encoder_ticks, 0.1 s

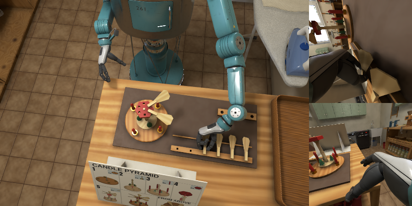R joints -28 0 -3 144 6 -49 52, 367 -168 86, 46 59 -66, 81 -58 4, 96, tips 15 -12 123, 21 106 124, 4 106 125. L joints 66 25 -48 27 111 -51 -146, 711 278 43, 77 -3 -64, 9 99 5, 9, tips 15 -30 124, 15 -65 125, 6 -44 73. Torso joints 302. Base. Camera 852 85 1034, -33 -5 -94, -7 100 -3
1727,2051,2017,3684,2113,1496,2644,96,15,-12,123,21,106,124,4,106,125,2794,2329,1505,2360,3316,1469,383,9,15,-30,124,15,-65,125,6,-44,73,302,0,0,2048

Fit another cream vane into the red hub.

1728,2051,2017,3683,2113,1494,2644,96,15,-12,123,21,106,124,4,106,125,2803,2317,1508,2330,3318,1464,368,6,15,-33,125,15,-62,126,6,-44,74,302,0,0,2048
